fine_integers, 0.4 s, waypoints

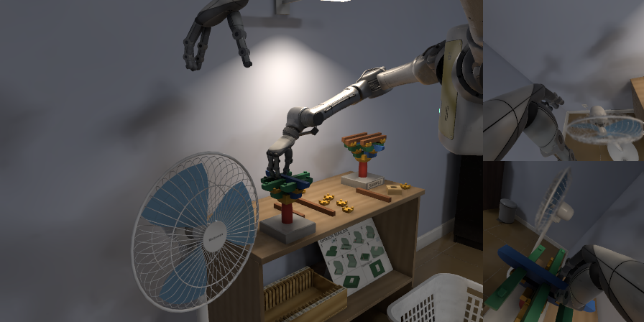R 614 -254 216, 0 3 -100, 58 81 3, 13, tips 16 35 134, 26 63 135, 7 64 135, -11 46 60. L 600 270 629, 0 0 -100, -100 0 0, 104, tips 9 10 133, 25 -112 135, 6 -113 135, -11 -113 131. Base. Camera 272 1029 629, 35 -90 -26, -94 -35 -5
61416,-25435,21602,-9614,-29770,-505,1266,1594,3457,13398,2600,6297,13543,700,6391,13517,-1093,4639,5991,59969,26983,62934,22221,-22202,-23,10370,877,992,13309,2488,-11246,13485,649,-11258,13531,-1134,-11327,13128,0,0,0

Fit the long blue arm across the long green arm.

61435,-25450,20854,-9605,-29727,-378,38,1695,5466,12698,2343,5097,13102,590,5589,13138,-1091,4643,5984,59983,26999,62924,22214,-22196,-22,10370,877,992,13309,2488,-11246,13485,649,-11258,13531,-1135,-11327,13128,1,0,0
